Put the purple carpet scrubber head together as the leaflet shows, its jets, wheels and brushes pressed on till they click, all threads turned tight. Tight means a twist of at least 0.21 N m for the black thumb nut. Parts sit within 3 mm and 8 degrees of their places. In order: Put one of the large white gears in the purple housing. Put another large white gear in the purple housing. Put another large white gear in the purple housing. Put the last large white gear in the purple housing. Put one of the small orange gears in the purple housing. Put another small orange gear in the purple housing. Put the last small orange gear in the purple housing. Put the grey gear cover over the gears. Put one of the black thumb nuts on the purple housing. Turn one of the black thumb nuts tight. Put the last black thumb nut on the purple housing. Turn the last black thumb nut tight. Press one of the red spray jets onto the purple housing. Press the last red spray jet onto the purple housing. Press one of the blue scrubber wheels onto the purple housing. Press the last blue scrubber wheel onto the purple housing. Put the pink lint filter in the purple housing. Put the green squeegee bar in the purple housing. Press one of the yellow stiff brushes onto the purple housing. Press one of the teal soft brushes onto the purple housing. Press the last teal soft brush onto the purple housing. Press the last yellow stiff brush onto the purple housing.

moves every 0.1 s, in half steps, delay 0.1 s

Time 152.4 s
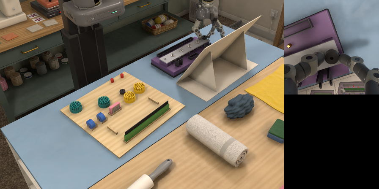C540 R578719633500600500593500538028t500474676i530605672m500525678r470595676e504615690

R498500501500404500500t500498500i500511492r500517491
R498500501500404500500i500513490m500501500r500519489e499502503
R499500498498404501500i500512491r500518488
R500500500498404501500i500510492r500512491
R500498500500406500500r500510492
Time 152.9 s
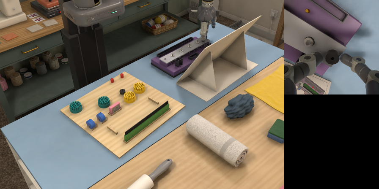C540 R578719633500600500534500594033t500471676i530616664m500527678r470612667e504614689

R499498498500406500500i500503497
R499500498500404500500i500502498r500503497e500500500
R500500500500404500500
R500500500500404500500i500504496r500501499
R500500500500406500500r500504496
